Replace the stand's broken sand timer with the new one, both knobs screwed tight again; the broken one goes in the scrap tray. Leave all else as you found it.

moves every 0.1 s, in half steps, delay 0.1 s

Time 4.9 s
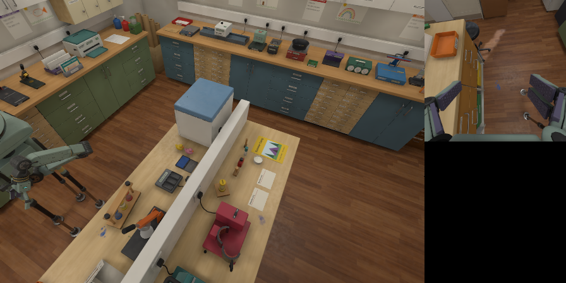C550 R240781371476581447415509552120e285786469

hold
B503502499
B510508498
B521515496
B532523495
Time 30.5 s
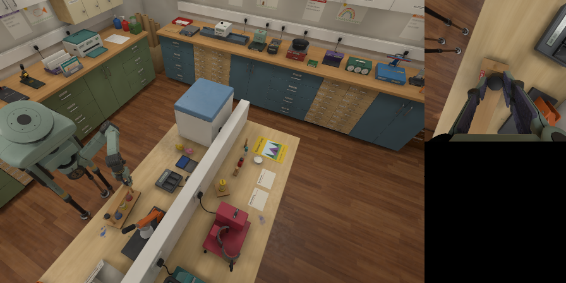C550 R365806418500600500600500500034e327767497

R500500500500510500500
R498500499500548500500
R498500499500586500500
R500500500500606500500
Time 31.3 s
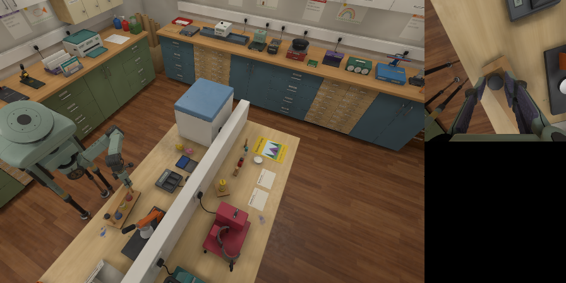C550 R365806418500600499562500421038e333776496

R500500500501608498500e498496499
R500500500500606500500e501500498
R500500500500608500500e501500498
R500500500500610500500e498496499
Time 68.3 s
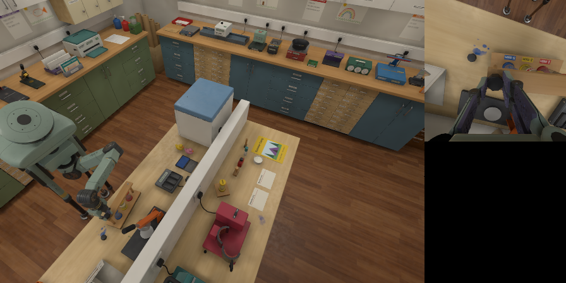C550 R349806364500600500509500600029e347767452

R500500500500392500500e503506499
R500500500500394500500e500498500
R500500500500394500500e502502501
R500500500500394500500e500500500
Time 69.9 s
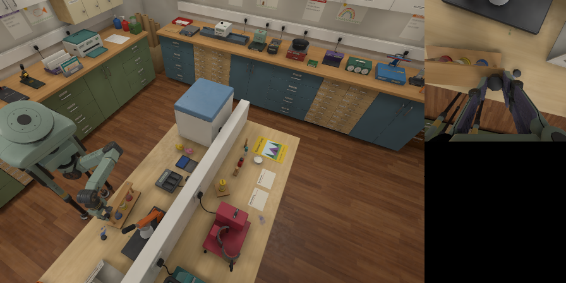C550 R349806364500600500490500400029e347768452

R498498499500394500500e500500500
R498498499500394500500e503504499
R498498499500392500500
R498498499500400500500e485474505
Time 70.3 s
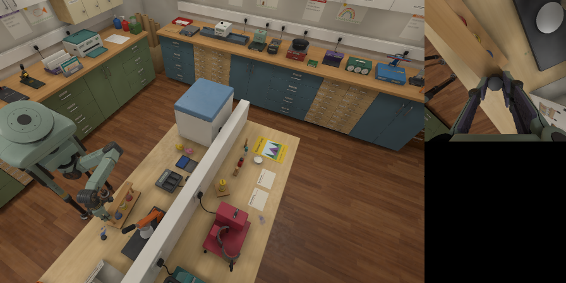C550 R349806364500600500563500422029e347767452

R498498499500436500500
R498500499500474500500
hold
hold
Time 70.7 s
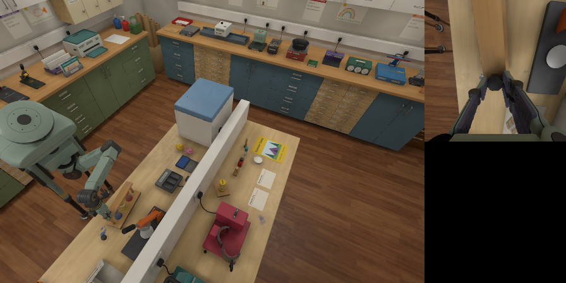C550 R349806364500600500592500461029e345764452

R498500499500502500510
R498500499500502500509
hold
R500500500500500500500
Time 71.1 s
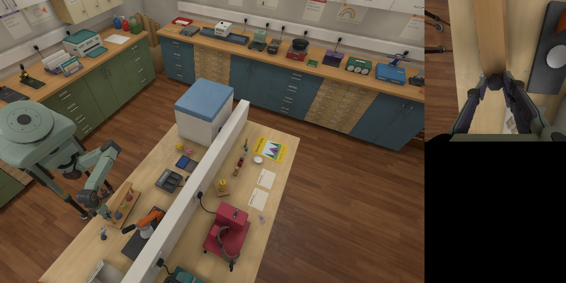C550 R349806364500600500592500461035e345764452

R502500501500506500500
R500500500500544500500
R500500500500584500500
R500500500500604500500
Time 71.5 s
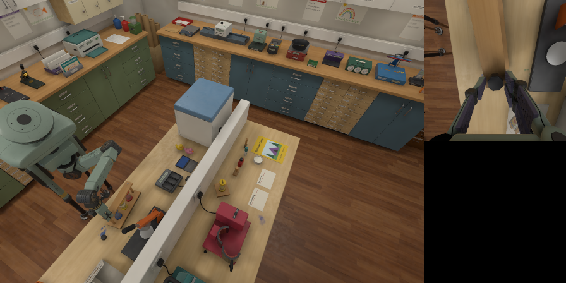C550 R349806364500600500586500450038e346765452

R500500500500608500500
R500500500500608500500e523546485
R500500500500606500500
R500500500500608500500e506514494
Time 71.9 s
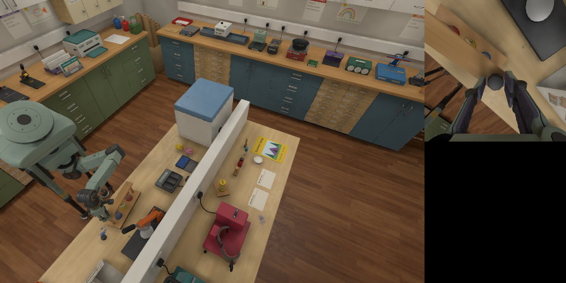C550 R349806364500600500527500404038e350773450

R500500500501606498500
R500500500501608498500e497494501
R500502500502608501500
R502500501502608501500e498496499
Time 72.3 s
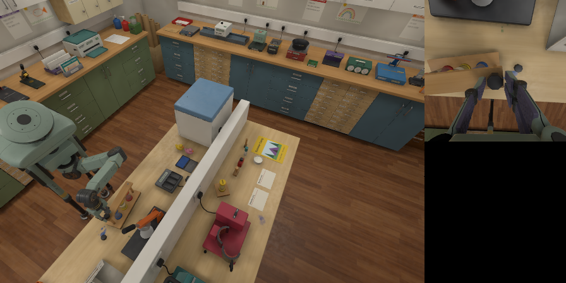C550 R349806364500600500451500413038e351776449

R500500500500610500500e500500500
R500500500498606499500e497492503
R500500500500608500500e499500502
R500500500500608500500e499498502
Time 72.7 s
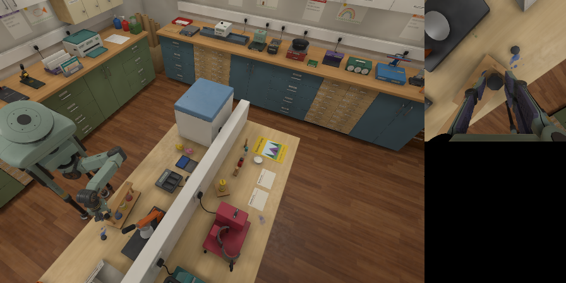C550 R349806364500600500404500473038e351776449

R500500500500606500500e500500500
R500500500500608500500e503506497
R500500500500606500500e501502498
R500500500500608500500e500500500
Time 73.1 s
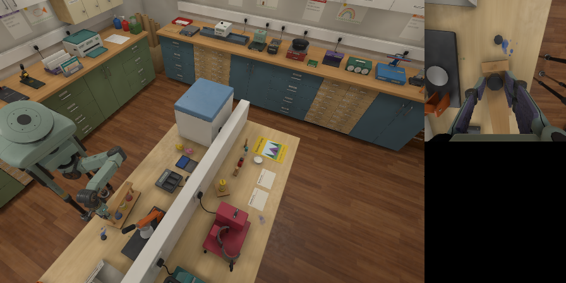C550 R349806364500600500413500549038e351776449

R500500500500606500500e497496501
R500500500500608500500e501500498
R500500500500608500500e499496502
R500500500500610500500
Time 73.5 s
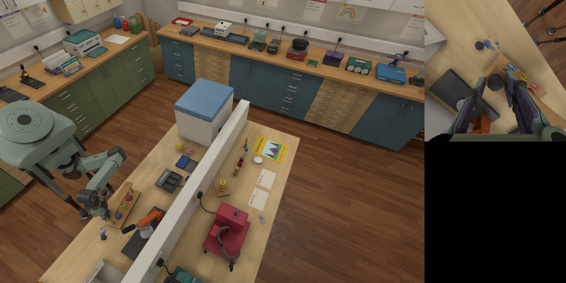C550 R349806364500600500472500596038e351776449

R500500500500608500500e500500500
R500500500500610500500e500502500
R500498500501606498500e495490502
R500500500500608500500e501502498
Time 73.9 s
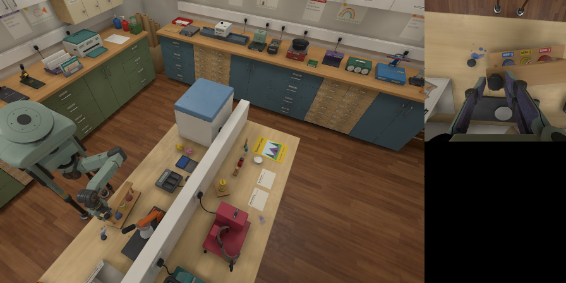C550 R349806364500600500549500587038e351776449

R500500500500598500500
R500502500500564500500
hold
hold
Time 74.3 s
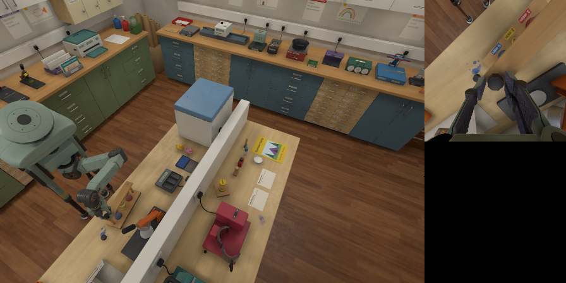C550 R349806364500600500592500539038e352778448

R500498500500500500486
hold
hold
hold
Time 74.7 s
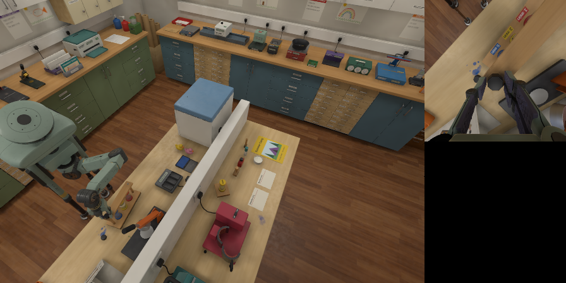C550 R349806364500600500593500537033e352779448

hold
hold
R498500499500492500492
R498500499500456500500
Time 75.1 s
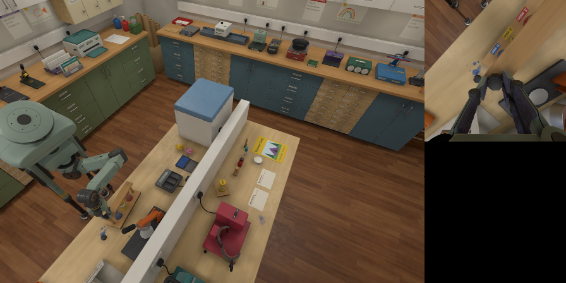C550 R349806364500600500593500537029e352779448

R500500500500416500500
R500500500500396500500
R500500500500392500500e480458514
R500500500500392500500
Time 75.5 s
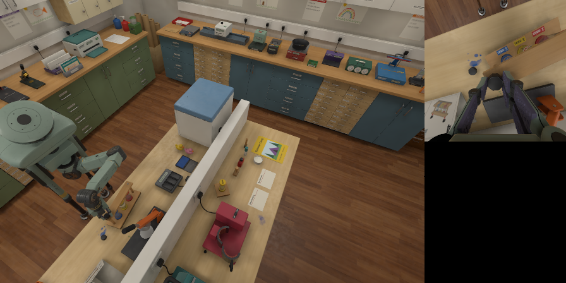C550 R349806364500600500563500577029e350774450

R500500500500390500500
R500500500500392500500e492486504
R500500500500392500500e497496501
R500500500500392500500e502502501
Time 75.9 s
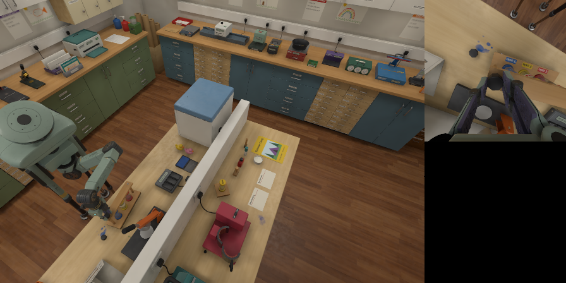C550 R349806364500600500490500600029e347767452

R500500500500390500500e504506501
R500500500500394500500e502502501
R500500500500392500500e500500500
R500500500500390500500e497496501
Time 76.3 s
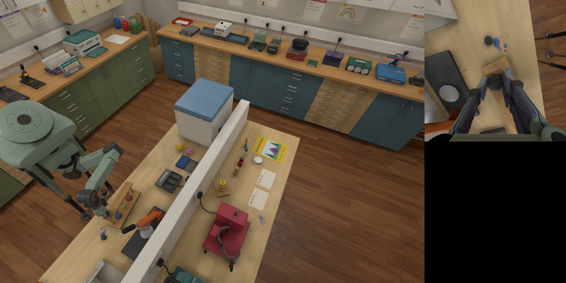C550 R349806364500600500423500564029e347767451

R500500500500392500500e502506501
R500500500500390500500e499498502
R500500500500392500500e502502501
R499500502500392500500e499500502
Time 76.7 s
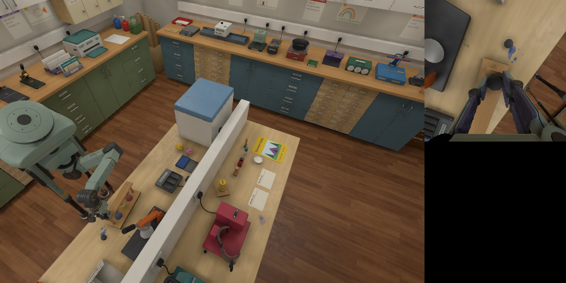C550 R349806364500600500401500490029e347767451

R499500502500390500500e502504501
R497500501500392500500e497496501
R498500499500392500500e500500500
R498500499500392500500e497496501
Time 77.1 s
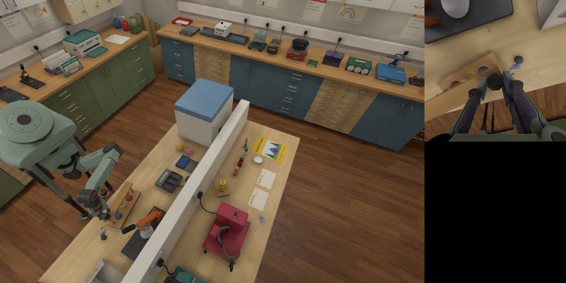C550 R349805364500600500437500422029e347767451

R498500499500392500500e499498502
R497500501500392500500e502504501
R498500499500394500500e500500500
R498500499500394500500e500500500
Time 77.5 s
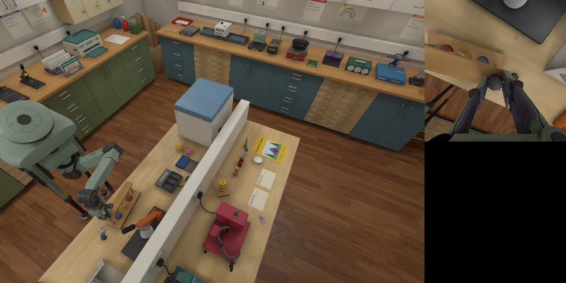C550 R349805364500600500511500401029e347767452

R498500499500390500500e497496501
R498500499500392500500
R498500499500400500500e487478506
R498500499500436500500
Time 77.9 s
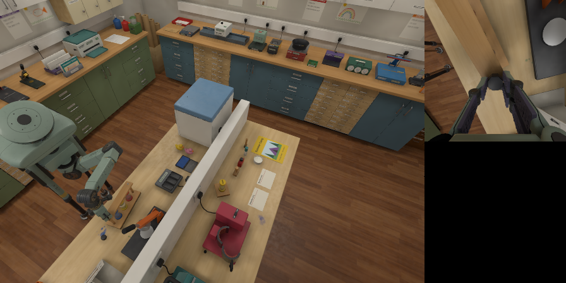C550 R349805364500600500578500437029e346765452

R498500499500476500500
hold
hold
R498500499500500500510
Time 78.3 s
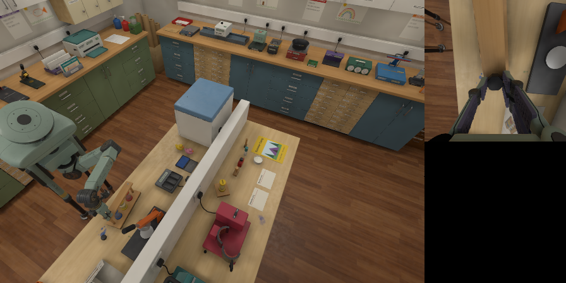C550 R349805364500600500593500462029e345763452

R498500499500500500509
hold
hold
R502500501500508500500
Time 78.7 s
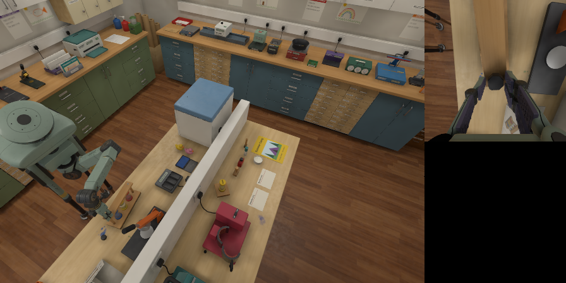C550 R349805364500600500593500462038e345763452

R500500500500544500500e515524495
R500500500500584500500
R500502500500602500500
R500500500500608500500
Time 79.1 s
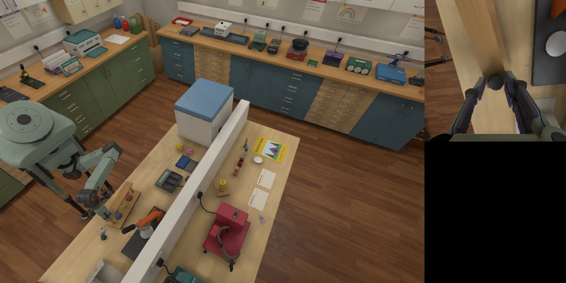C550 R349805364500600500577500436038e347767452

R500500500500608500500
R500500500500606500500
R500500500501608498500e506514494
R500500500501608498500
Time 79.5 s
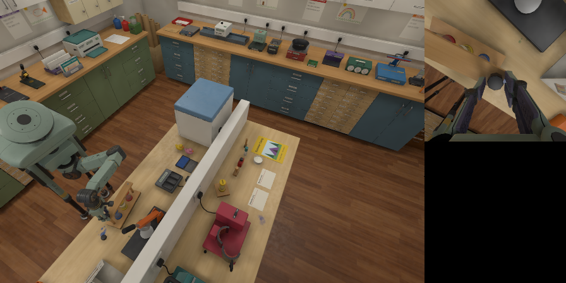C550 R349805364500600500509500400038e351775449

R500500500502608501500e498498499
R500502500502606501500
R502500501500608500500e497492503
R500500500500608500500
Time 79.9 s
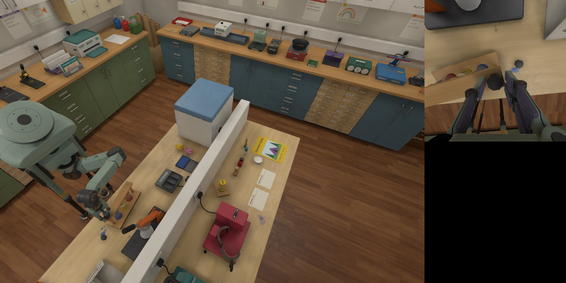C550 R349805364500600500436500423038e351776448

R500500500500606500500e497492503
R498500499500610500500
R500500500500610500500e496492505
R500500500500610500500
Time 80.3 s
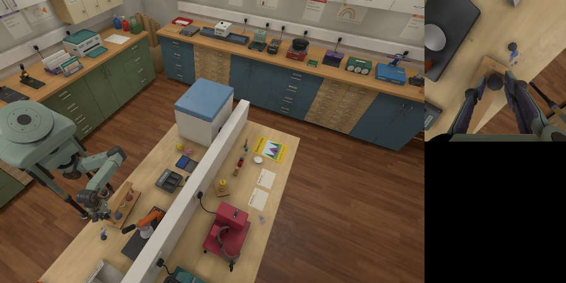C550 R349805364500600500401500490038e351776449

R502500501500608500500e499500502
R500500500499606502500e500500500
R500500500500606500500e497494501
R500500500500606500500e500500500
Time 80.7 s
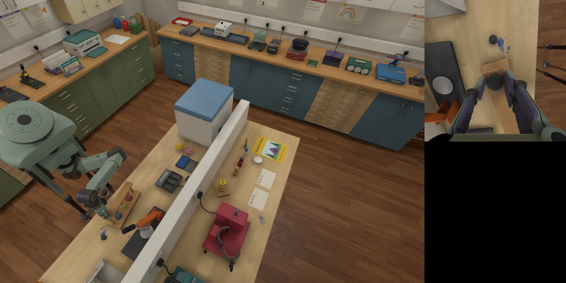C550 R349805364500600500423500564038e351776449

R500500500500608500500e499496502
R500500500500610500500e500500500
R500500500500610500500e503506497
R500500500500608500500e501502498
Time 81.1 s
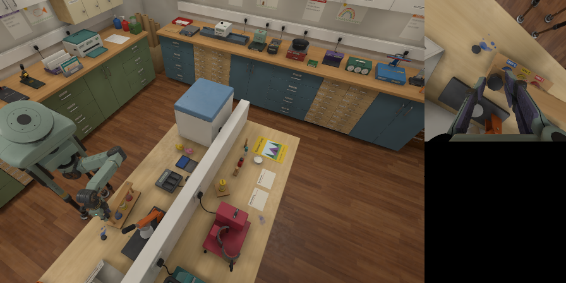C550 R349805364500600500491500600038e351775449

R500500500500608500500e501500498
R500500500500606500500e497496501
R500500500500608500500
R500500500500602500500
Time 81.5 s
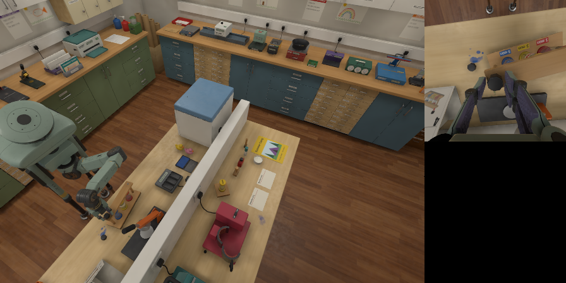C550 R349805364500600500564500577038e351776449

R500500500500564500500
hold
R500500500
R500500500500500500486
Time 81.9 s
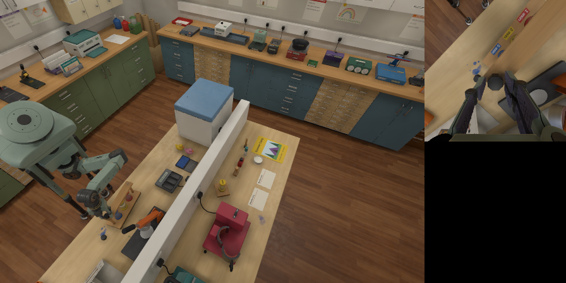C550 R349805364500600500592500538038e353780447

hold
R500500500
hold
hold
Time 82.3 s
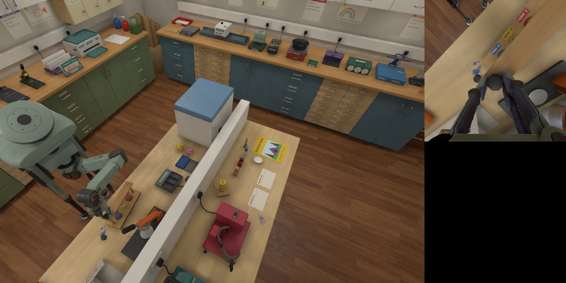C550 R349805364500600500592500538029e353780447

hold
R500500500500492500492
R498500499500456500500
R498500499500414500500e487466512
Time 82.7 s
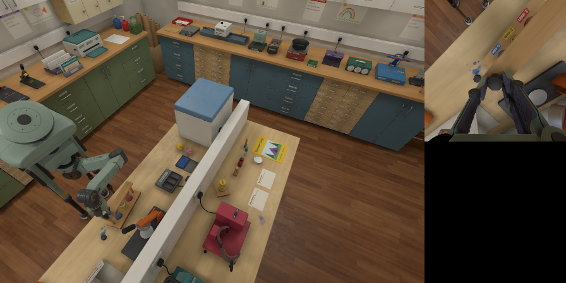C550 R349805364500600500592500540029e353779448

R500500500500394500500
R500500500500390500500
R500500500500390500500
R500500500500388500500
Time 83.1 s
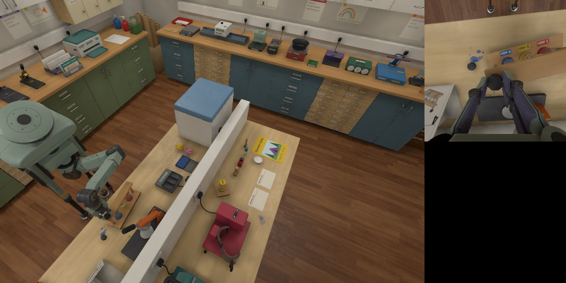C550 R349805364500600500545500589029e350772450

R500500500500390500500e488478504
R500500500500388500500e495490502
R500500500500390500500e501500498
R500498500500388500500e503504499
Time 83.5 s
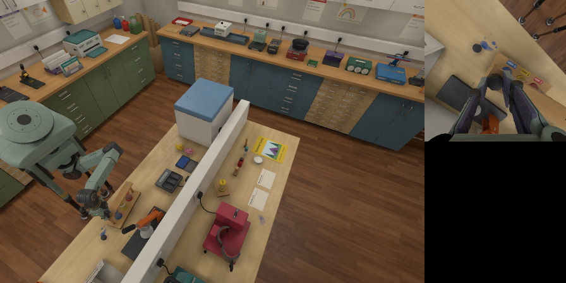C550 R349805364500600500467500594029e347767452

R500498500500390500500e500500500
R500498500500388500500e500500500
R500498500500390500500e497496501
R499498502500388500500e502504501
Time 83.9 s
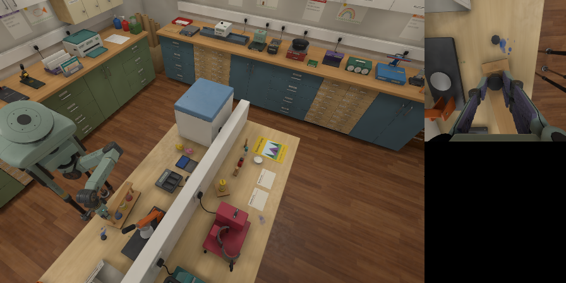C550 R349805364500600500409500541029e347767451

R499498502500388500500
R499498502500390500500e500498500
R499498502500388500500e500502500
R497498501500388500500e503506499
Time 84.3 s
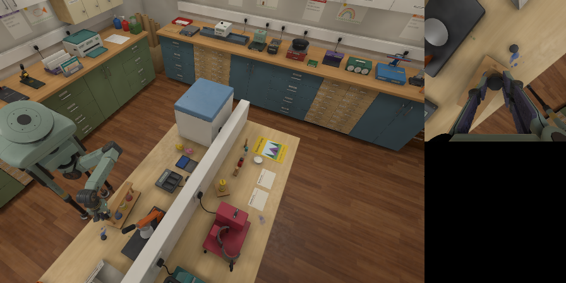C550 R349805364500600500407500463029e347766452

R497498501500388500500e503504499
R497498501500390500500e500500500
R497498501500390500500e497496501
R497498501500390500500e497496501
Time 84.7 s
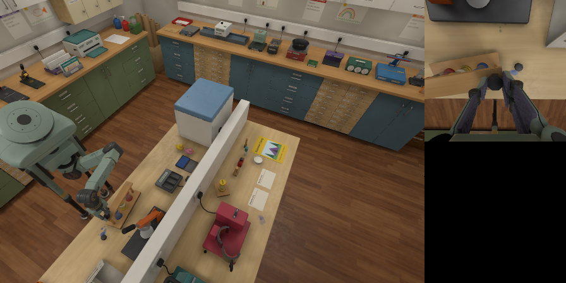C550 R349805364500600500464500407029e347767451

R497498501500390500500e503504499
R498498499500398500500e498498499
R498498499500434500500
R498498499500476500500
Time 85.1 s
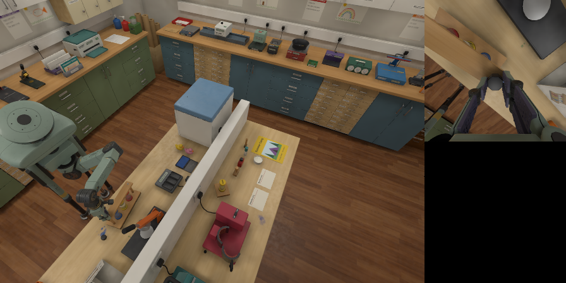C550 R349805364500600500540500409029e347767451

hold
hold
R496492499
R492484497499504502500
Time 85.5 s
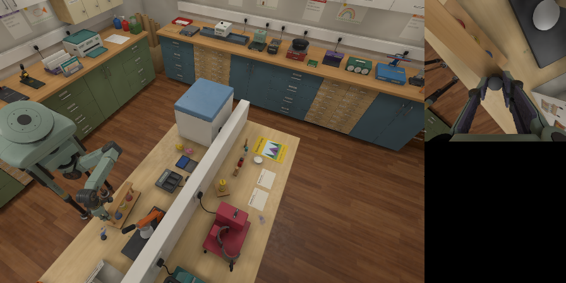C550 R349805364501600500550500413029e346766452

R477478487500514500500
R462478476500524500500
R445494465500532500500
R432514458500536500500
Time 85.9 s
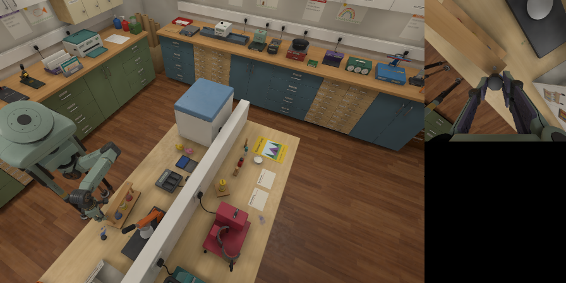C550 R343800361500600500539500408029e345764449

R431536460500538500500
R438550465500540500500
R449566471499540502500
R460576475499538502500e521546471
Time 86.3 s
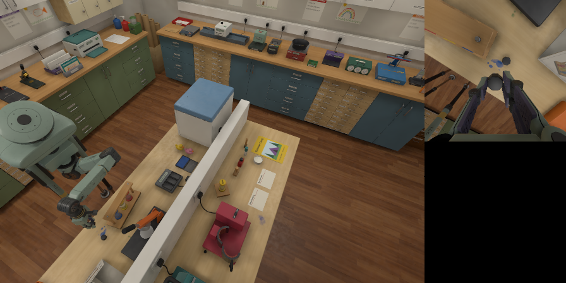C550 R330809353501600500512500401029e347766440

R472584483499538502500e523552478
R479588488500538500500e523552485
R488586493498536499500
R493580495498530499500
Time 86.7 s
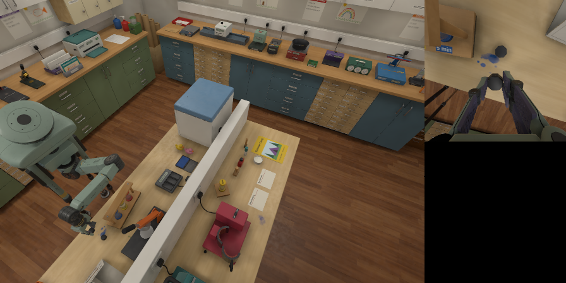C550 R324827349500600501484501401029e351776434

R496566499500520500500
R498552499500512500500
R500530500
R502516501
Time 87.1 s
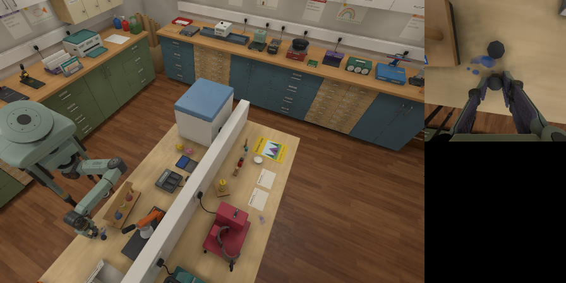C550 R323840349500600500471500404029e354784433

hold
hold
R500504500
R500506500500500500513
hold
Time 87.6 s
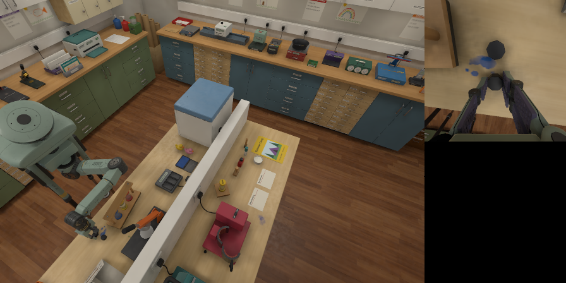C550 R323841349500600500471500404029e354785434

hold
hold
hold
hold
R500492500
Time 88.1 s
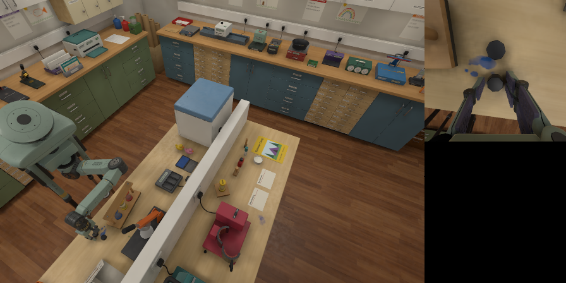C550 R323842349500600500471500404042e354785434

R500480500500502500524
R500462500500510500500
R502448501500518500500
R502436501500526500500
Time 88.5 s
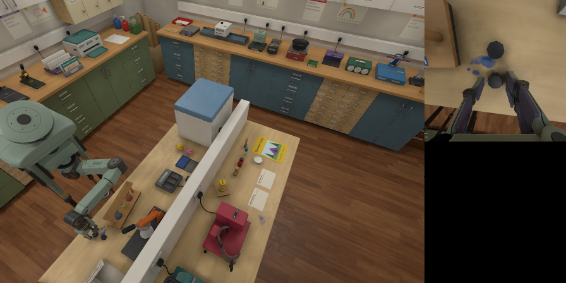C550 R323838349500600500468500405046e353784434

R501432503502534501500
R502432505502538501500e495488496
R506430506500540500500e496490499
R509432512500540500500
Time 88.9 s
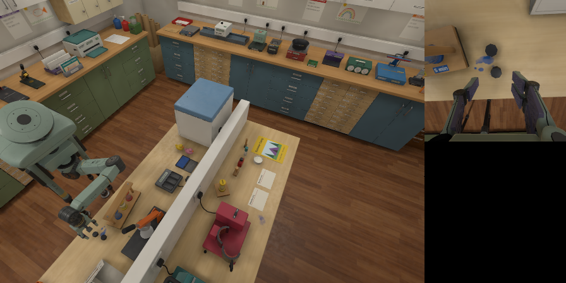C550 R324823349500600500447500415066e352780434

R514432516500540500500
R520438522500540500500
R525446530500540500500
R531462539503540499500e495482537
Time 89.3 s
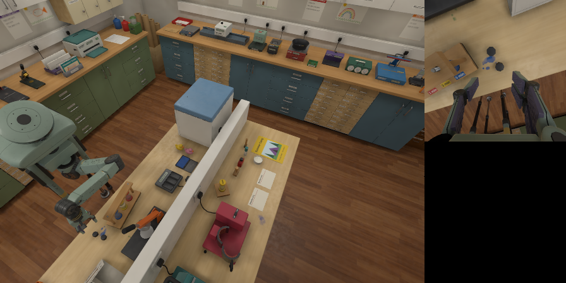C550 R326809353500600499425499434066e351777435

R537474545503540499500e496484547
R541486551500540500500e499494555
R542496554500538500500e498496563
R544500554500538500500e494494564
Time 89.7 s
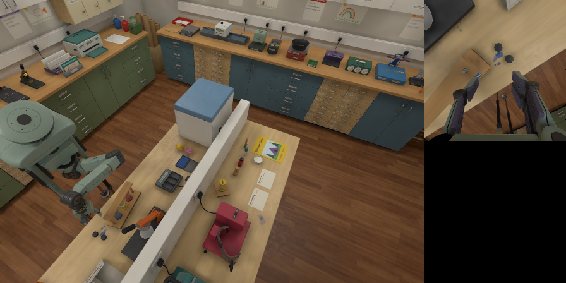C550 R334803362500600500409500459066e351775445

R545500557500540500500e489490564
R544500554502540501500e494502557
R544500554503540499500e493502555
R544500554501540498500e490504556
